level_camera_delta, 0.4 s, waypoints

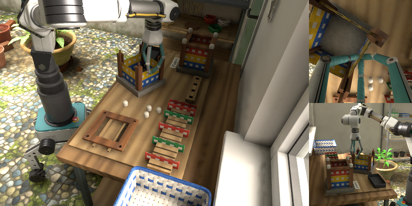R 10 588 873, -1 100 3, 67 3 -74, 3, tips 0 -9 200, 5 5 200, -5 4 200. Base. Camera 1481, 3 67 75, 100 -5 0

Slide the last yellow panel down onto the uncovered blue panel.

R500500500500500500508t500496500i503502500m497502500
